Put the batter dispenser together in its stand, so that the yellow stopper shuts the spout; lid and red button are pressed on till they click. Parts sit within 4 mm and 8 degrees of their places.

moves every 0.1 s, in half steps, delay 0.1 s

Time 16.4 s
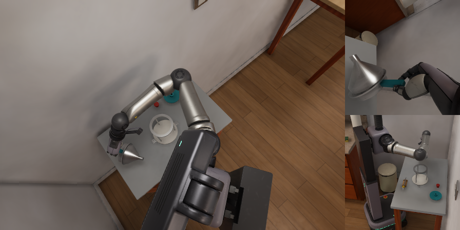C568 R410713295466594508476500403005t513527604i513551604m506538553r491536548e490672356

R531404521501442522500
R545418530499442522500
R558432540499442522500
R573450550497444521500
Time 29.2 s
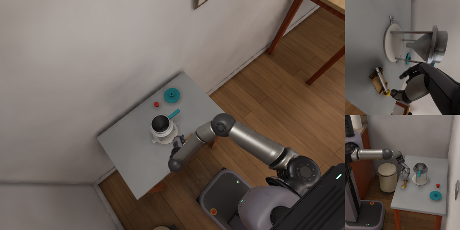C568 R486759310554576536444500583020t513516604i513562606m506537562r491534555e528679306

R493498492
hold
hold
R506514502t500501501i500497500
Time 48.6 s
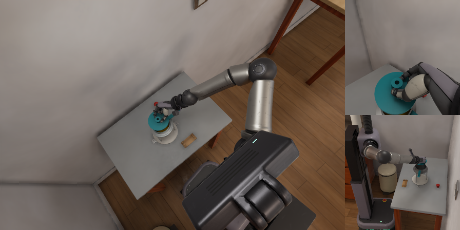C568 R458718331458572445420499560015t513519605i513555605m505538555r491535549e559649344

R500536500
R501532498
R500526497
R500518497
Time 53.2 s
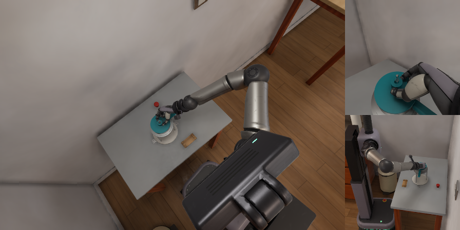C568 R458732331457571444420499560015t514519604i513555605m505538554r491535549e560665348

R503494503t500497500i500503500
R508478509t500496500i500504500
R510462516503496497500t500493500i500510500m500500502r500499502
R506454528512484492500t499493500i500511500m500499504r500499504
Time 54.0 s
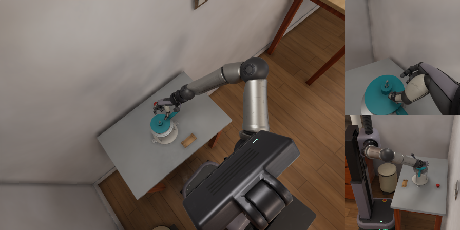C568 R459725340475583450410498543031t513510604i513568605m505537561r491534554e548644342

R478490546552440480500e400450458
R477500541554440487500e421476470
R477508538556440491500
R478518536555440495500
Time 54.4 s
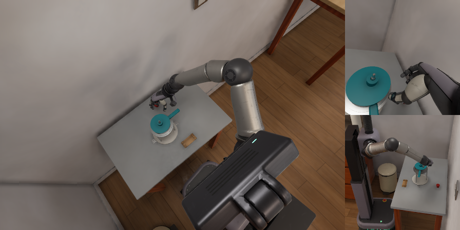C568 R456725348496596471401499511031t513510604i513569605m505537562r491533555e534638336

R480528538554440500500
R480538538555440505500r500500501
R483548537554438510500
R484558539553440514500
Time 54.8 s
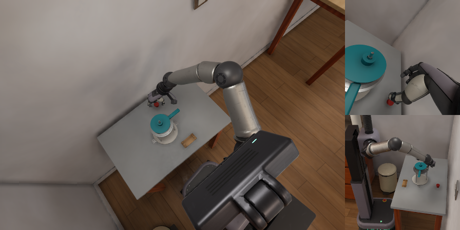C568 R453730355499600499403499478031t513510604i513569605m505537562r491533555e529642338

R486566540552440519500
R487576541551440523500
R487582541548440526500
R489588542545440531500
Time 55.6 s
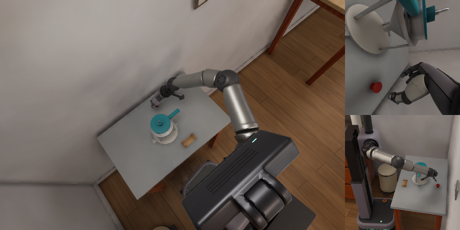C568 R448753368463587533433499426031t513510604i513569605m505537562r491533556e534670348

hold
R500506503
hold
hold
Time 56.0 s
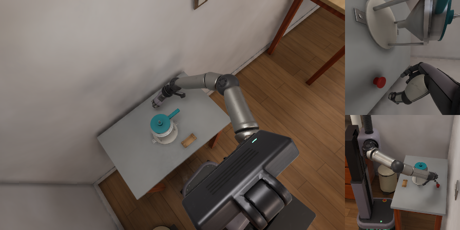C568 R448757370454582535440500420031t513510604i513569605m505537562r491533556e536679348

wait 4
R500496497
hold
hold
hold
R494514501t500501500
R490532502t500505500i500495500r500500499
R488546506t500501500i500499500r500501500
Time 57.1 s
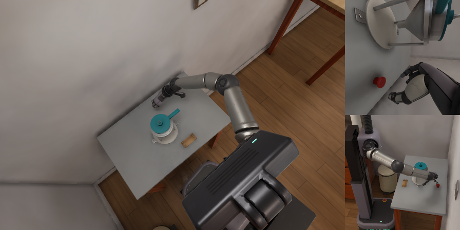C568 R448757371454582535440500420030t513510605i513568605m505537562r491533556e535681348

R487550507t500505500i500495500r500500499
R488548506t500499500i500501500r500500501
R490542502
R493538502
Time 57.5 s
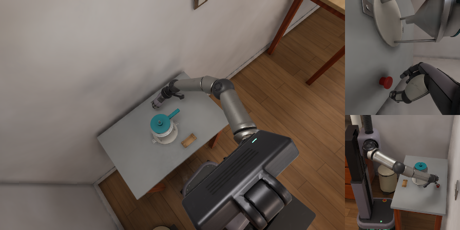C568 R446764372454582535440500420025t513513605i513565605m505537562r491534555e532686347

R494534501t500499500
R496524499r500500499
hold
hold
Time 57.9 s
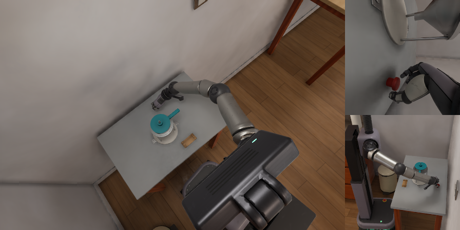C568 R445770372454582535440500420028t513512605i513567605m505537562r491534556e529692345

hold
hold
Rt500504500i500496500
Rt500505500i500495500
Rt500505500i500495500
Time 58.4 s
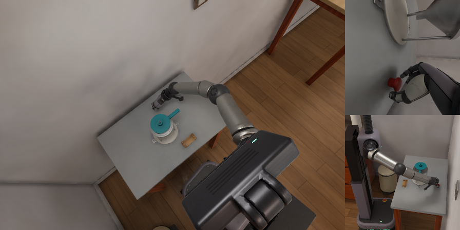C568 R445771372454582535440500420024t513514605i513564605m505537562r491534555e528692345

Rt500505500i500495500
Rt500504500i500495500
Rt500504500i500495500
Rt500505500i500495500
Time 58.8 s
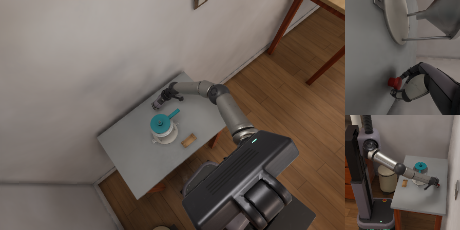C568 R445771372454582535440500420017t513518605i513559606m505537562r491534555e528692345

Rt500504499i500496499
Rt500508498i501492498m500500498r500501498
Rt500509498i501491498m500500497r500500497
R501494498t501511498i502489498
R501476498m500500497r500500498
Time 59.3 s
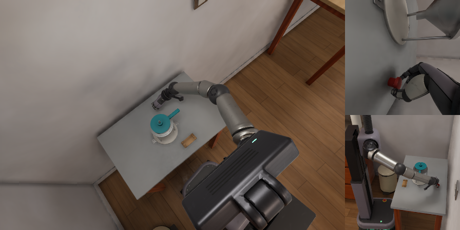C568 R445771372454582535440500420016t513519604i513558605m505537559r491534553e529692345

R501454498r500500498
R502428494i501489497m500500497r500500498
R506408487499496502500t501511498r500500498
R511386470499490502500m500500497r500500498
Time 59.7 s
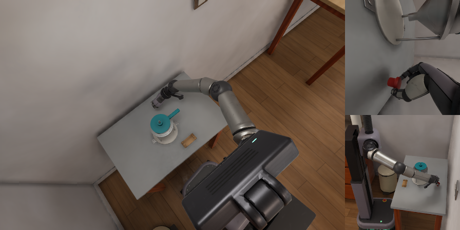C568 R445762372454582535440500420016t513519605i513557605m506537556r491534550e532685347

R516370454498482499500t501512497r500501498
R519356441500478500500t501513497i501489497m500500498r500501498
R521352432500474500500t501514497i501488497m500501498
R523352426500472500500r500501499
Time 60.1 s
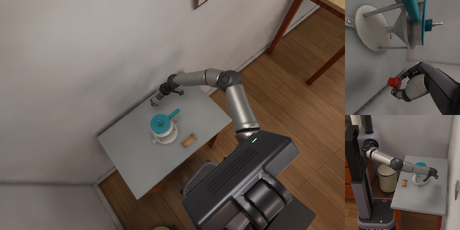C568 R447741364450582530448500414015t513519605i512557605m506537554r491535548e539669349

R525356420498470499500r500501499
R529368410498468499500
R533386398498464499500e543426481
R536420385500462500500
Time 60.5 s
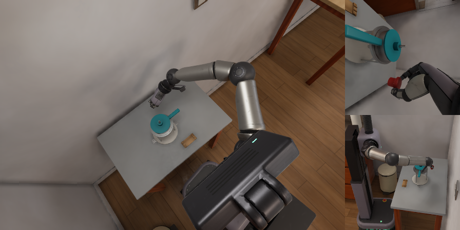C568 R451720351446582521463499407016t513520605i512558605m506538553r491536547e547655347

R538454379500460500500
R536484388500464500500
R530498409500468500500
R519502438
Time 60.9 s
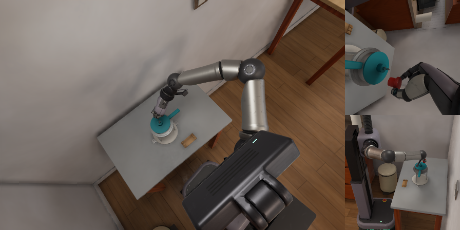C568 R457715334443582510482500402016t513520605i512558605m506538553r491536547e552650345

hold
hold
hold
R500500497
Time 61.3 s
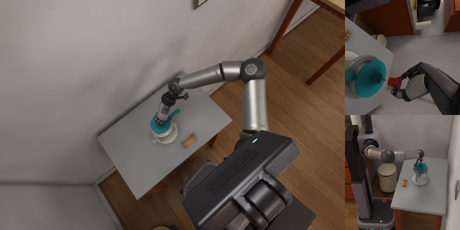C568 R458715330443582507487500401016t513520605i512558605m506538553r491536547e552650345

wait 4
R498500499
Ri502487496
hold
hold
hold
R501510498501500498500
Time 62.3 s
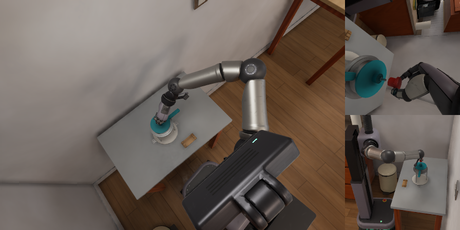C568 R458715330443582507487500401016t513520605i512557605m506538553r491536547e552651345

R503518497503500500500
R503526497
R501524498
R501518498
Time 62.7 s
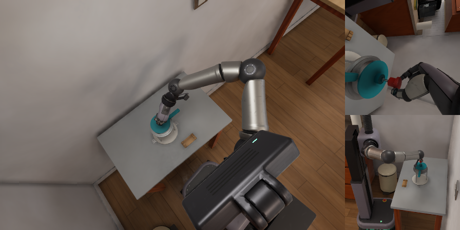C568 R458718330443582508487501401016t513520605i512557605m506538553r491536547e551652345

hold
R500506497
hold
hold
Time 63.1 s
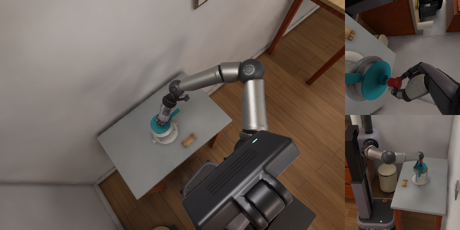C568 R459720330443582508487501401016t512520605i512557605m506538553r491536547e551652346

hold
R500508497t501518495i503483495
R500518497i503482495
R498524499t501519494i503481494
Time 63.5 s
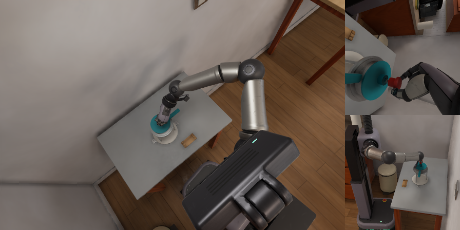C568 R459721330443582508487501401015t512520605i512557605m506538553r491536547e551653346

R498522499
R498512499
R500502497
R501490498
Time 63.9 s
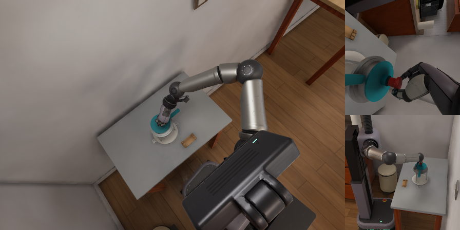C568 R458723330443581508487501401015t511520604i512557605m506538553r491536547e550654346

R501478498
R501476498
R500480497
hold
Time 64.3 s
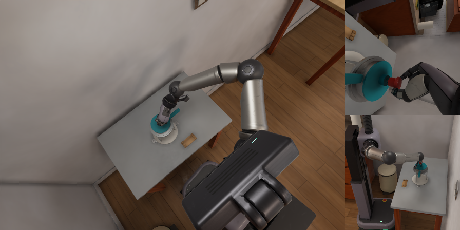C568 R458721330443582508487500401015t512520604i512557605m506538553r491536547e551653346

hold
hold
hold
R500510497
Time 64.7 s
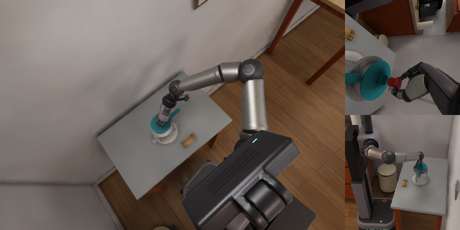C568 R458720330443582508487501401015t512520604i512557605m506538553r491536547e551652346

R500518497
R500518497
hold
hold
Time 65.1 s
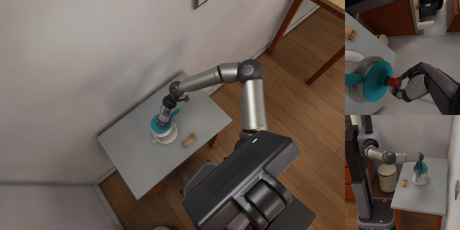C568 R458722330443582508487500401015t512520604i512557605m506538553r491536547e551653346

hold
R500500497
hold
Rt502514496i503486496
Rt501505499i501495499
R500496497t500499500i500501500
R501496498t499498500i499502500
R503492497t500497500i500503500
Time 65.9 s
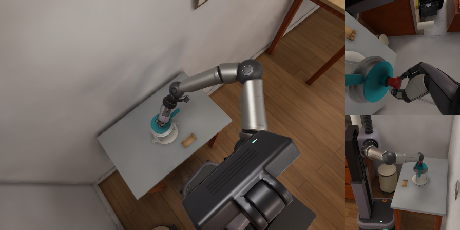C568 R458722330443582508487501401018t512518604i512559605m506538553r491536547e551654346

R508482496t500496500i500504500
R517468495t500489500i500512500m500499504r500499504
R525450494t500488500i500513500m500498506
R532432492m500498506r500499505
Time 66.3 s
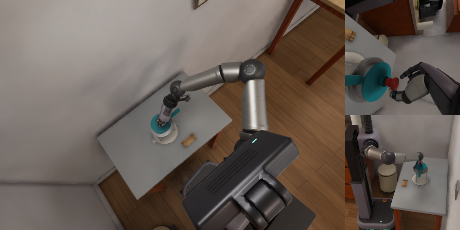C568 R461718330443582508487501401031t512509604i512569605m506537556r491535550e554652345

R537418492m500500505r500499504
R538414492m500501504r500499504
R532422492
R526436493
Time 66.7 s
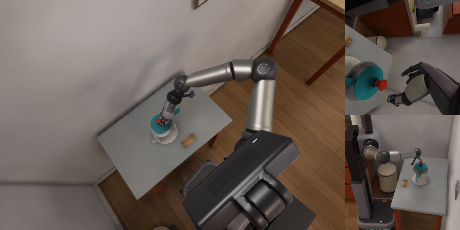C568 R466706329443581508487501401038t512505604i512574605m506537562r492534555e562647342

R517460495m500500501
R508478496
hold
hold
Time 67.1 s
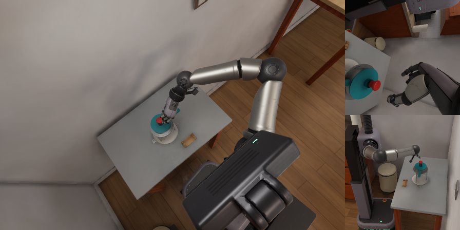C568 R468701328443582508487501401039t512504604i512574605m506537562r492534555e565646341

hold
hold
hold
hold
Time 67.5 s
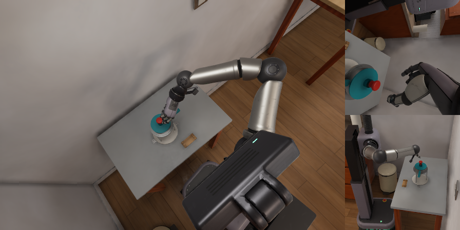C568 R468701328443582508487501401038t512504604i512574605m506537562r492534555e565646341

hold
hold
hold
hold
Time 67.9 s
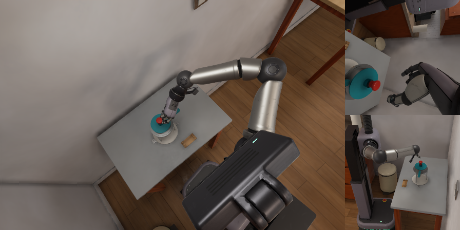C568 R468701328443582508487501401038t512504604i512574605m506537562r492534555e565646341

done
